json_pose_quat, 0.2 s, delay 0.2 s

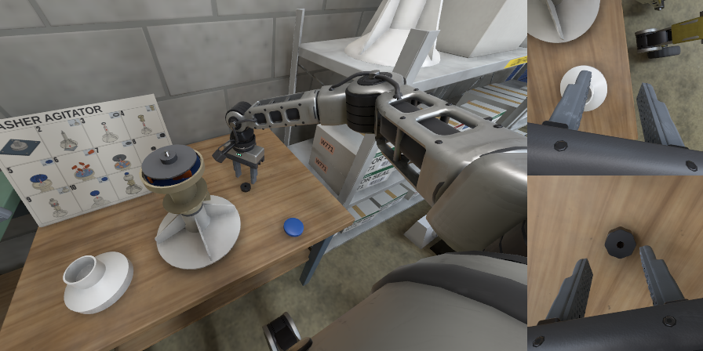R 533 -185 67, -1 1 -100, 83 55 0, 48. L 347 201 321, -11 -33 -94, -93 36 -1, 46. Base. Camera 112 -36 516, 63 -32 -71, -45 -89 0
{"right": {"position": [0.533, -0.185, 0.067], "rotation": [0.007, -0.473, -0.881, -0.001], "gripper": 0.048}, "left": {"position": [0.347, 0.201, 0.321], "rotation": [0.142, 0.558, -0.811, 0.104], "gripper": 0.046}, "base": [0.000, 0.000, 0.000]}

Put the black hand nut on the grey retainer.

{"right": {"position": [0.538, -0.181, 0.055], "rotation": [0.001, -0.462, -0.887, 0.001]}, "left": {"position": [0.340, 0.215, 0.319], "rotation": [0.143, 0.557, -0.812, 0.100]}}
